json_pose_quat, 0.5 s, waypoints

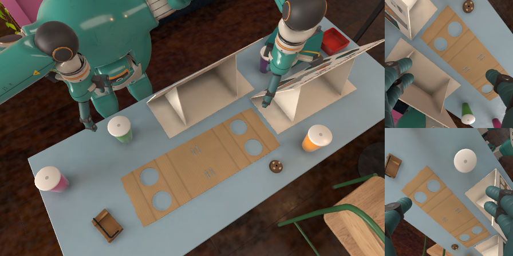R 363 -84 1109, 0 0 -100, -81 59 0, 99, tips 0 -59 146, 12 56 147, -12 56 147. L 531 336 1129, 0 0 -100, 69 -73 0, 98, tips 0 59 146, 12 -56 147, -12 -56 147. Base. Camera 786 -31 1706, -38 20 -90, 48 88 -1
{"right": {"position": [0.363, -0.084, 1.109], "rotation": [0.001, 0.453, -0.892, 0.002], "gripper": 0.099, "thumb": [0.000, -0.059, 0.146], "index": [0.012, 0.056, 0.147], "middle": [-0.012, 0.056, 0.147]}, "left": {"position": [0.531, 0.336, 1.129], "rotation": [0.001, 0.929, 0.370, -0.003], "gripper": 0.098, "thumb": [0.000, 0.059, 0.146], "index": [0.012, -0.056, 0.147], "middle": [-0.012, -0.056, 0.147]}, "base": [0.000, 0.000, 0.000]}

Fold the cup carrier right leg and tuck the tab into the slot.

{"right": {"position": [0.374, -0.079, 1.092], "rotation": [0.006, 0.685, -0.727, -0.039], "gripper": 0.090, "thumb": [0.000, -0.055, 0.146], "index": [0.012, 0.052, 0.147], "middle": [-0.012, 0.052, 0.147]}, "left": {"position": [0.565, 0.272, 1.097], "rotation": [-0.018, 0.868, 0.496, 0.020], "gripper": 0.066, "thumb": [0.000, 0.046, 0.145], "index": [0.012, -0.034, 0.134], "middle": [-0.012, -0.034, 0.134]}}
